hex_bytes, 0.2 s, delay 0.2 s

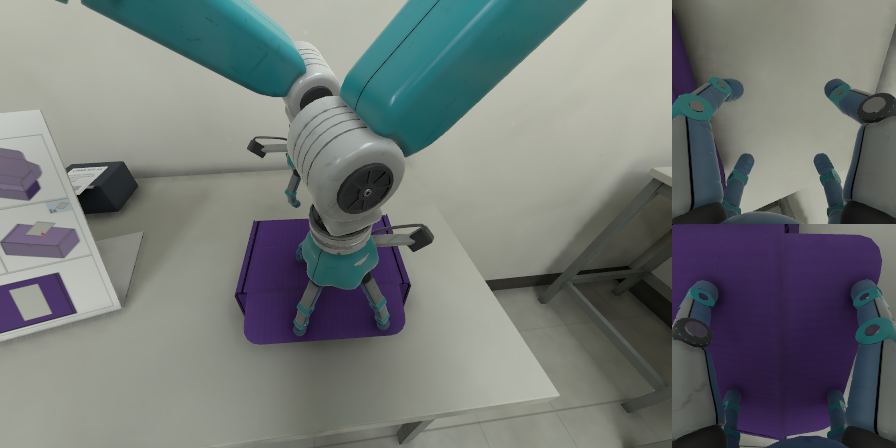R 4 302 207, -1 99 16, -66 12 -75, 126, tips 0 -73 123, 74 0 123, 0 74 123, -73 0 123. L -40 280 426, -2 93 38, -75 -27 61, 89, tips 0 52 124, 52 0 123, 0 -51 124, -51 0 124. Base. Head -3 42. Camera 381, 0 67 74, 100 0 0

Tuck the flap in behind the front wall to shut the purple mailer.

8178197E888278C7F80008008008007F380080880080080080080080081C7CF8148008008003D0800800800800800800800800800800800800800800800800800
